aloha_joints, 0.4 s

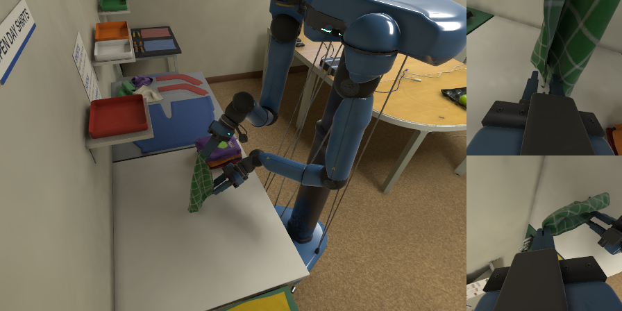R joints -43 7 128 -19 -95 91, 471 46 359, 66 17 -73, -59 -49 -65, 2. L joints -53 -12 94 -65 -60 85, 441 33 137, 89 13 -44, 15 -99 0, 26. Torso joints 796. Base. Camera 621 761 1023, -25 -69 -68, -95 31 3
[-0.917, -0.215, 1.641, -1.131, -1.055, 1.481, 0.28, -0.742, 0.119, 2.236, -0.326, -1.661, 1.583, 0.02, 0.796, 0.000, 0.000, 0.000]

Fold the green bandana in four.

[-0.865, -0.188, 1.590, -1.139, -0.999, 1.480, 0.28, -0.743, 0.118, 2.237, -0.326, -1.660, 1.584, 0.00, 0.796, 0.000, 0.000, 0.000]
